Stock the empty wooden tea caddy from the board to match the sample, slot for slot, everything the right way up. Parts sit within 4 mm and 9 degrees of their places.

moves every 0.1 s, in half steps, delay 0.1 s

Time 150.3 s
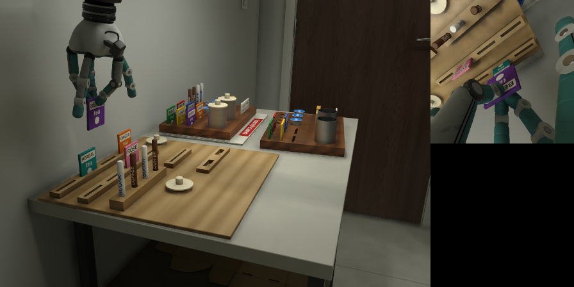C519 R452546450487599505407486533003t500491646i594470643m506507648r494507648l410471645e553445417

R609498564498498494500i498501501
R609498564500498494500i497501501
R609498564500498494500
R609498564498498494500
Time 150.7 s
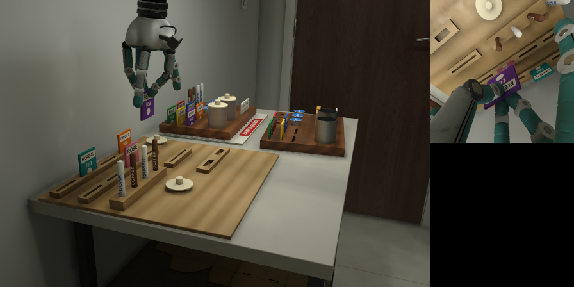C519 R476546463489599503406489531003t500491646i591471644m506507648r494507647l411471645e565434422

R609498564498498494500
R609498564500498496500
R609500562500498496500
R609502562500498494500
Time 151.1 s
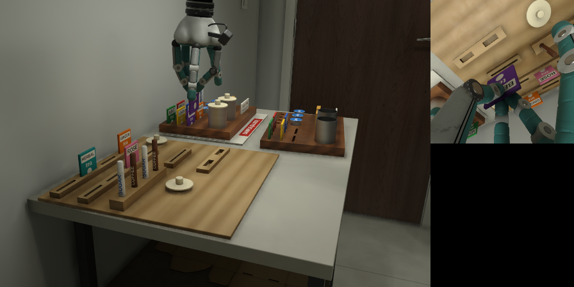C519 R500546478492600502405492530003t500491646i590471645m506507648r494507647l411471645e577428427

R607504564500498494500
R607508564498498494500
R607512562498498494500
R607516562
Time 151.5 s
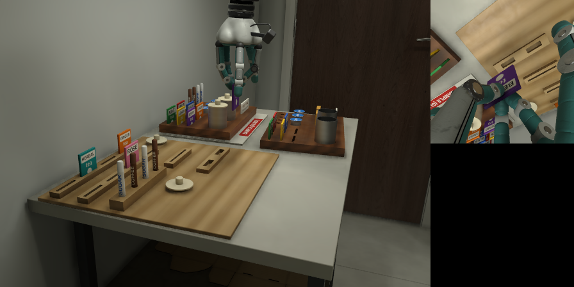C519 R524547492496600500404496528003t500491646i590471645m506507648r494507647l411471645e585426432

R607522560502498496500
R605530558500498496500
R598544557500500496500
R588556554500500496500
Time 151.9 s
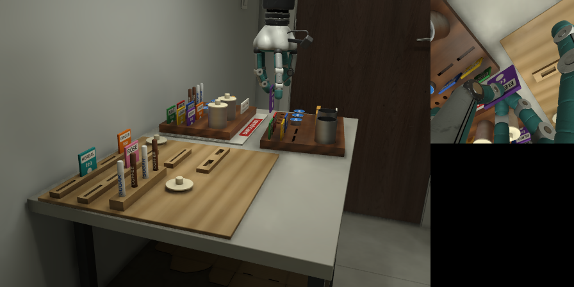C519 R547553505498600499404498527003t500491646i590471645m506507648r494507647l411471645e592427440

R567564537
R544566525
R525556510
R510540501
